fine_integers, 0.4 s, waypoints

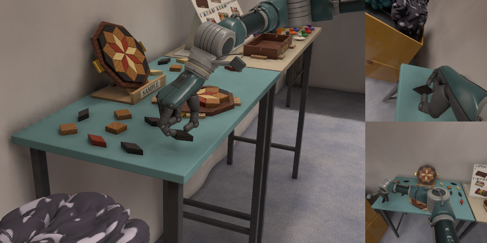R 546 262 39, 0 0 -100, 51 86 0, 12, tips 17 27 107, 18 64 108, 7 44 66, -10 41 59, -21 40 54. Base. Camera 157 1147 479, 36 -85 -39, -92 -40 1
54624,26240,3891,8333,30252,35,1160,1736,2749,10710,1753,6425,10794,669,4393,6623,-960,4074,5874,-2142,4045,5355,0,0,0

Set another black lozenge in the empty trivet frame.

54389,19838,4528,12972,28684,-12,0,1748,3120,10477,1854,5872,10528,670,4492,6309,-1061,4216,5569,-2142,4150,5140,-1,1,0
